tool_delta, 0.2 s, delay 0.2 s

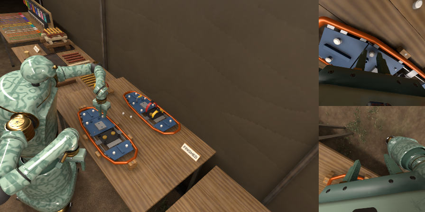R -299 877 560, 0 100 0, -100 0 -1, 66. L -277 952 1030, 1 100 0, 91 0 -41, 27. Base. Camera 1829, 8 62 78, 99 -12 0

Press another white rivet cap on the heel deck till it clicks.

R500500500 L499500490 B500500500
